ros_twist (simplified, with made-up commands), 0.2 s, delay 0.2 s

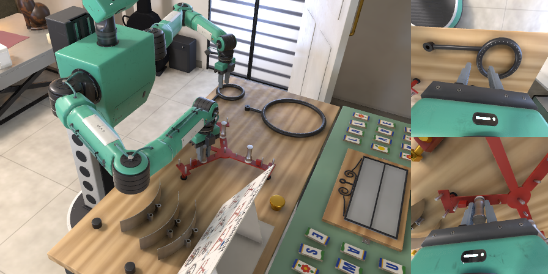R 479 -28 77, 1 -1 -100, 39 92 -1, 24. L 315 474 90, 0 0 -100, 13 99 0, 40. Base. Camera 968 -973 1006, -36 70 -62, 88 48 3

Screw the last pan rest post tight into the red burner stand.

right_twist: {linear: {x: -0.001, y: 0.002, z: 0.000}, angular: {x: 0.04, y: -0.03, z: -2.01}}
right_gripper: {position: 0.015}
left_twist: {linear: {x: 0.000, y: 0.000, z: 0.000}, angular: {x: 0.00, y: 0.00, z: 0.00}}
left_gripper: {position: 0.041}
cmd_vel: {linear: {x: 0.000, y: 0.000}, angular: {z: 0.00}}
